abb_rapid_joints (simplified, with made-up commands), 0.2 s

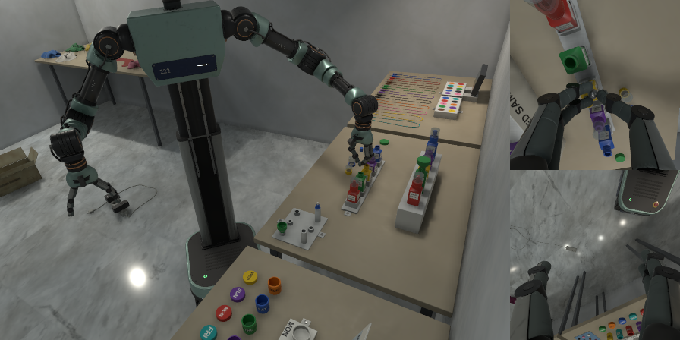R joints 0 37 109 39 -105 -90, 410 -386 222, 0 0 -100, -21 98 0, 126, tips 0 -75 146, 12 74 147, -12 74 147. L joints -9 57 74 61 -73 11, 355 603 128, 0 -1 -100, -91 -42 0, 4, tips 0 11 144, 12 -11 146, -12 -10 146. Torso joints 901. Base. Camera 1419 -7 897, -82 14 -55, 23 97 -9
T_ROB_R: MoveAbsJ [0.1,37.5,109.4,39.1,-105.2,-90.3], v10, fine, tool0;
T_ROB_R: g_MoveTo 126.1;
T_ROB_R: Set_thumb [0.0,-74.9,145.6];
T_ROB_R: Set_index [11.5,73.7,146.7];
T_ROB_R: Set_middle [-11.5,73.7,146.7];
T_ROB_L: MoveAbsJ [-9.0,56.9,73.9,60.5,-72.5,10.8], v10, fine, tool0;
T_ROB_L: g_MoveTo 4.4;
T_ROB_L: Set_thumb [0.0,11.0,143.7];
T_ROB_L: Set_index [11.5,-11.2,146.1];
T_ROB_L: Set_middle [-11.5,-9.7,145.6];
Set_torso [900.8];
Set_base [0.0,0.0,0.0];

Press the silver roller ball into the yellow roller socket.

T_ROB_R: MoveAbsJ [0.1,37.5,109.3,39.0,-105.2,-90.3], v10, fine, tool0;
T_ROB_R: Set_index [11.5,73.6,146.8];
T_ROB_R: Set_middle [-11.5,73.6,146.8];
T_ROB_L: MoveAbsJ [-6.2,57.0,67.7,61.1,-72.5,3.8], v150, fine, tool0;
T_ROB_L: g_MoveTo 0.0;
T_ROB_L: Set_thumb [0.0,6.3,141.9];
T_ROB_L: Set_index [11.5,-6.0,144.2];
T_ROB_L: Set_middle [-11.5,-6.6,144.3];
Set_base [0.1,0.2,0.0];
